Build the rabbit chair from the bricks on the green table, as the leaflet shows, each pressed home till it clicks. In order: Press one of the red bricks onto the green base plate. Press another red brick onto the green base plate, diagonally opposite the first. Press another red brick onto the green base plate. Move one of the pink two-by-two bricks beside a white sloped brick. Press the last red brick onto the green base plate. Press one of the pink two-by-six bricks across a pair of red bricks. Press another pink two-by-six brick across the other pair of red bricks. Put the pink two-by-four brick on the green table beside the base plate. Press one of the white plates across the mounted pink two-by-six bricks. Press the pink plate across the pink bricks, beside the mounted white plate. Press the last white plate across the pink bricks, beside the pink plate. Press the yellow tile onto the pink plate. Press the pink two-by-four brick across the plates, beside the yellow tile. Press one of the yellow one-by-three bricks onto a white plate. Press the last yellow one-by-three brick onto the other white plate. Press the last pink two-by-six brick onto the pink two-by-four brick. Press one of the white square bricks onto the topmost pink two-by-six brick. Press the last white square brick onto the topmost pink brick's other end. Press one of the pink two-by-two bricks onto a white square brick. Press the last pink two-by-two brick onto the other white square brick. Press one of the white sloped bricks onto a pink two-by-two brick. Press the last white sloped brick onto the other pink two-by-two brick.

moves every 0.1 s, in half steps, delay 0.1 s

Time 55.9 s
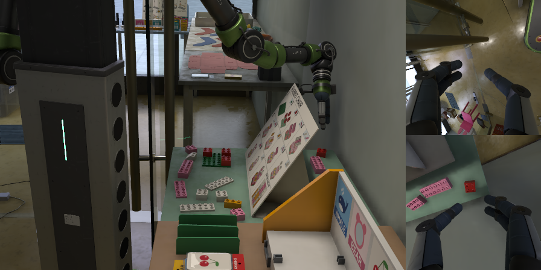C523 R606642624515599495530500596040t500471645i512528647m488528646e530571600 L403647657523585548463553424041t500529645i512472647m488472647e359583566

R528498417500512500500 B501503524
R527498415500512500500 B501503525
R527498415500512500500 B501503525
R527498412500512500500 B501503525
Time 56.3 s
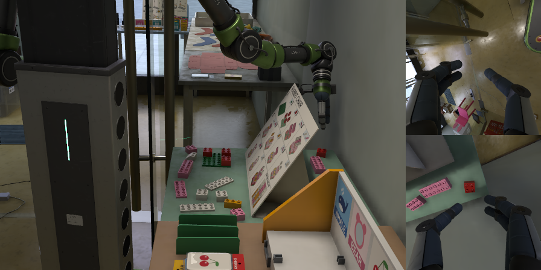C523 R606642624515599495530500596040t500471645i512528647m488528646e529572602 L396647656520585549468553422041t500529645i512472647m488472647e358583562

R528498411499514498500 B501503526
R529498408499514498500 B502503526
R530496407499514498500 B502503526
R530496407500514500500 B501503526
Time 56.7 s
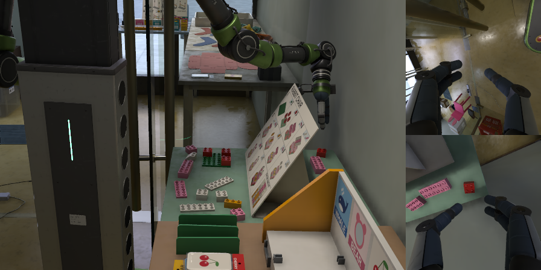C523 R606642624515599495530500596040t500471645i512528647m488528646e526572606 L387647654516585551475553419041t500529645i512472647m488472647e357583558

R531498408500512500500 B501503527
R530498407500512500500 B501503527
R530498407500514500500 B502504527
R530498407500514500500 B501504526
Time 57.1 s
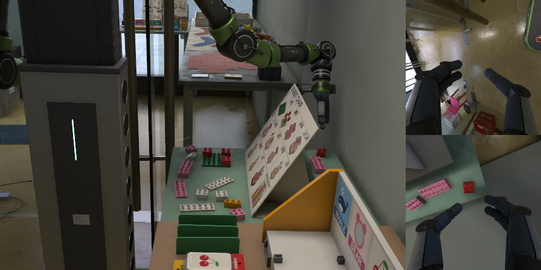C523 R606642625515599495529500596040t500471645i512528647m488528646e525572609 L379647652512585552481553418041t500529645i512472647m488472647e356583553

R530496410500514500500 B501503526
R529498408499512498500 B501503526
R530498410499512498500 B502503526
R530498410499512498500 B502503525
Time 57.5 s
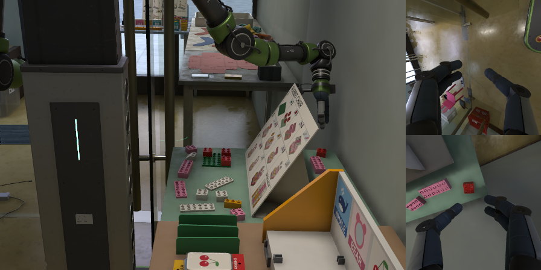C523 R606642625515599495529500596040t500471645i512528647m488528646e524571613 L372647649508585553487553416041t500529645i512472647m488472647e356583549

R528496414500514500500 B501503525
R529498415500512500500 B501503524
R528498417500512500500 B501503524
R526498418500512500500 B501503523
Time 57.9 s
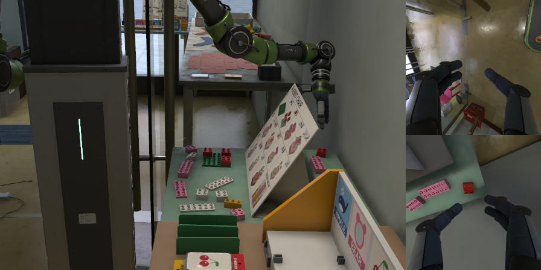C523 R606642625515599495529500596040t500471645i512528647m488528646e523570615 L365647646505585553493553416041t500529645i512472647m488472647e357583545

R526498421500512500500 B501503522
R526496424500512497500 B501503521
R524498428499510498500 B501503521
R521498431499510498500 B501502520
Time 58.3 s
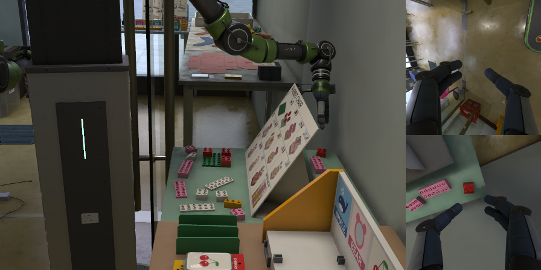C523 R606642625515599495529500596040t500471645i512528647m488528646e523569617 L359647644502585553498553415041t500529645i512472647m488472647e357583543

R521498433500510500500 B501502519
R521498436500510500500 B501502518
R521498442500508500500 B501502517
R519496443500508500500 B501502515
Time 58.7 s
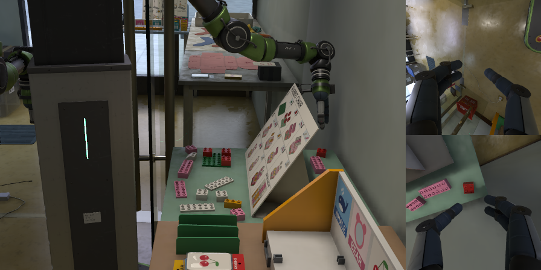C523 R606642625515599495529500596040t500471645i512528647m488528646e522567619 L354647641499585553502553415041t500529645i512472647m488472647e357583540

R516498449500506500500 B501502514
R516498451500506500500 B501502513
R513498457500506500500 B500501512
R512498460500506500500 B500501511
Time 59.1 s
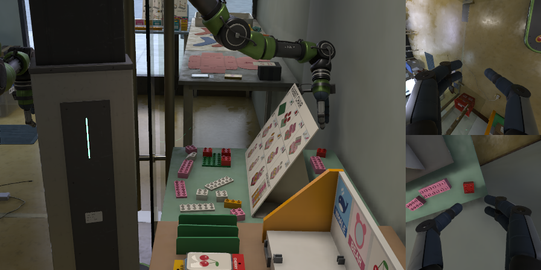C523 R606642625515599495529500596040t500471645i512528647m488528646e522566621 L351647638496585553506553416041t500529645i512472647m488472647e358583538

R512498465500506500500 B500501510
R509498468 B501501509
R507498475500504500500 B501501507
R506498479 B500501505
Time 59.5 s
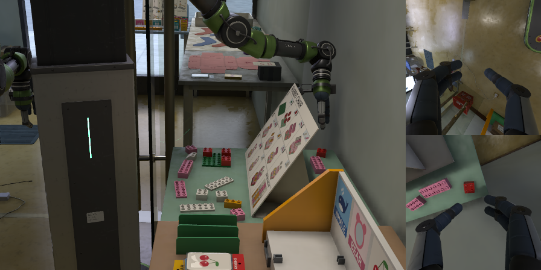C523 R606642624515599495529500596040t500471645i512528647m488528646e523564622 L348647636495585553508553416041t500529645i512472647m488472647e358583536

R504498483 B500501504
R502498487502502499500
R502498490 B500500502
hold
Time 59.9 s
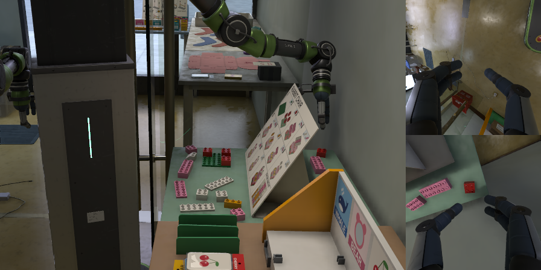C523 R606642624515599496529500596040t500471645i512528647m488528646e523563622 L347647635494585553509553416041t500529645i512472647m488472647e358583535

hold
hold
hold
R497500500 L499502498
R497508500e501508502 L499510498e500510500
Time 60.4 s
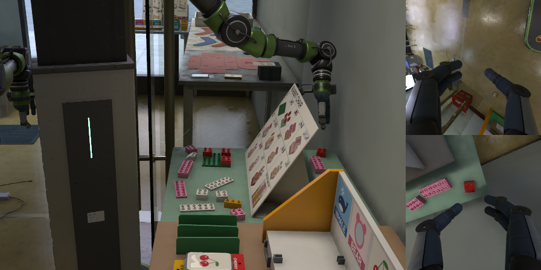C523 R606642624515599496530500596040t500471645i512528647m488528646e523563622 L347647635494585553509553416041t500529645i512472647m488472647e358583535

R499524498e501526502 L499526498e500528500
R499544498e503542500 L499546498e500546500
R499560498e506550500 L497562500e498556501
R499566498e506552500 L497568500e498558501
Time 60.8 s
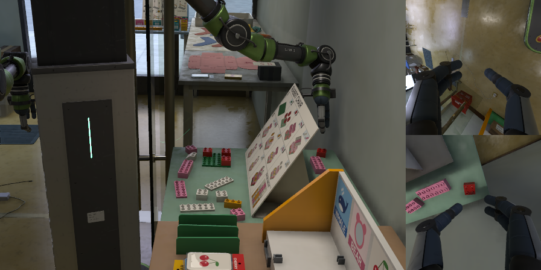C523 R606648624515599496530500596040t500471645i512528647m488528646e523569622 L347653635494585553509553416041t500529645i512472647m488472647e358589535

R499564498e506552500 L497566500e498558501
R499558498e503554500 L499560498e498558501
R497552500e500556500 L499554498e500556500
R497542500e497558500 L499544498e499556498
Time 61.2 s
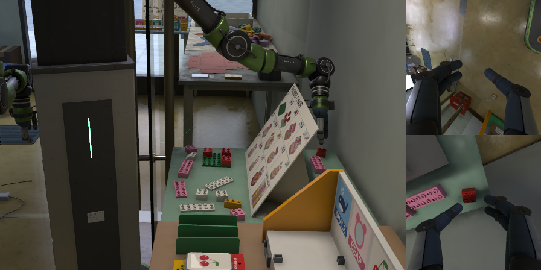C523 R606657624515599496530500596040t500471645i512528647m488528646e523575622 L347662635494585553509553416041t500529645i512472647m488472647e358596535

R497526500e496546498 L499528498e499542498
hold
R499502498
hold
